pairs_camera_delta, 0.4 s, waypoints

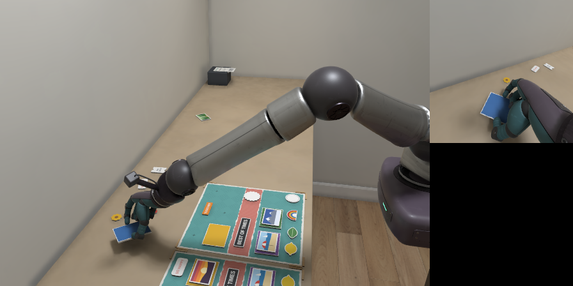R -212 219 954, -38 91 17, -46 -35 82, 32, tips 16 15 112, 16 79 113, 6 45 63, -10 43 56, -22 42 51. Base. Camera 1439, -2 -90 -45

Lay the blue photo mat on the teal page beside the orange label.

position x=+142 y=-34 z=+61 rotation rx=-0.2 ry=-26.0 rz=-12.9 grip=-16 thumb thumb_x=+0 thumb_y=+5 thumb_z=-1 index index_x=+0 index_y=-5 index_z=-1 middle middle_x=+0 middle_y=+0 middle_z=+0 ring ring_x=+0 ring_y=+0 ring_z=+1 little little_x=+0 little_y=+0 little_z=+0 | base forward=+0 left=+0 turn_left=+0.0
